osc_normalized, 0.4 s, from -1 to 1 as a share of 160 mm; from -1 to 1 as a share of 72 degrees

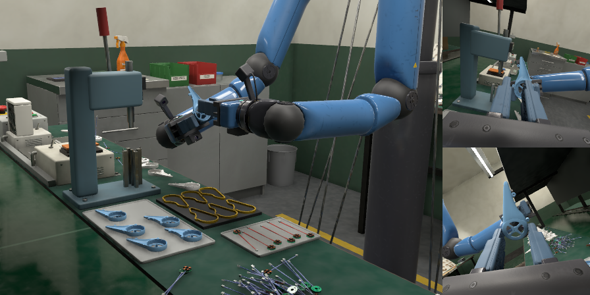R 452 42 212, -17 92 37, 90 29 -32, 39. L 454 107 250, 41 -91 1, -91 -41 2, 20. Base. Camera 740 1178 426, -27 -93 -24, -96 28 1

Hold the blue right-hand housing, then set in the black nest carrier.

[0.120, -0.153, -0.125, -0.030, -0.336, -0.212, 0.38, -0.092, 0.048, -0.337, 0.395, -0.304, -0.222, 0.57, 0.000, 0.000, 0.000]
